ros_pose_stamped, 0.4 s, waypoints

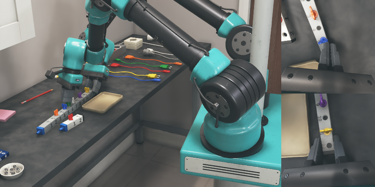R 638 -233 24, 5 62 -78, 100 -9 0, 25. L 660 -57 57, 17 26 -95, 84 -54 0, 2. Camera -85 1251 714, 30 -87 -40, -95 -31 -3
right_pose: {position: {x: 0.6380, y: -0.2327, z: 0.0240}, orientation: {x: -0.696, y: -0.636, z: -0.244, w: 0.225}}
right_gripper: {position: 0.0248}
left_pose: {position: {x: 0.6597, y: -0.0568, z: 0.0572}, orientation: {x: -0.868, y: -0.472, z: -0.137, w: 0.073}}
left_gripper: {position: 0.0020}

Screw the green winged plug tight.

right_pose: {position: {x: 0.6378, y: -0.2324, z: 0.0227}, orientation: {x: -0.697, y: -0.635, z: -0.245, w: 0.227}}
right_gripper: {position: 0.0000}
left_pose: {position: {x: 0.6623, y: -0.0609, z: 0.0572}, orientation: {x: -0.984, y: -0.085, z: -0.157, w: 0.014}}
left_gripper: {position: 0.0000}
